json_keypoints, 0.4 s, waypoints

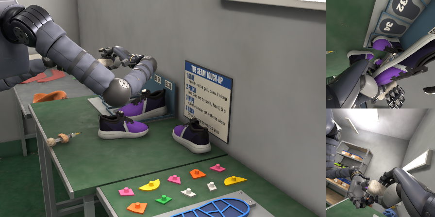R 479 -134 1142, -9 84 -54, 20 54 81, 32, tips 15 23 124, 20 70 126, 4 70 125, -12 69 121, -28 66 109. L 479 -94 1112, 44 -83 34, -8 34 94, 20, tips 13 -29 123, 21 -65 125, 4 -62 125, -12 -57 120, -28 -88 110. Base. Camera -666 -1238 1504, 77 54 -34, 58 -82 0
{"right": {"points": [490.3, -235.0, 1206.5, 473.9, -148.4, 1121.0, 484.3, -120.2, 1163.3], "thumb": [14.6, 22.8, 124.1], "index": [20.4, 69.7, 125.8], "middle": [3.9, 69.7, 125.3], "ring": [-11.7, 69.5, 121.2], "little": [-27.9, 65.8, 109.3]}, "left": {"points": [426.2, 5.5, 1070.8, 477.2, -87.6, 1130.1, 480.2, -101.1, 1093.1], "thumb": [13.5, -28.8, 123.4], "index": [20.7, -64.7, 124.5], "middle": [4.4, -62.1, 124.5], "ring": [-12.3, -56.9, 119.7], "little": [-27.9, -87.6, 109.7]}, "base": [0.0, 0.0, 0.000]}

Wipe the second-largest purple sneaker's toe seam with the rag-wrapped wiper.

{"right": {"points": [478.3, -241.7, 1211.3, 461.2, -151.8, 1131.4, 468.6, -131.3, 1161.6], "thumb": [17.0, 49.9, 116.1], "index": [20.5, 53.2, 121.3], "middle": [4.8, 60.5, 123.1], "ring": [-11.4, 64.4, 120.2], "little": [-27.9, 65.7, 109.3]}, "left": {"points": [428.2, 5.0, 1072.8, 479.7, -90.3, 1125.9, 481.8, -98.8, 1102.9], "thumb": [11.4, -54.0, 114.4], "index": [20.3, -47.7, 118.8], "middle": [5.2, -49.9, 118.5], "ring": [-11.5, -54.3, 118.7], "little": [-27.8, -87.9, 110.0]}, "base": [0.1, 0.0, 0.000]}
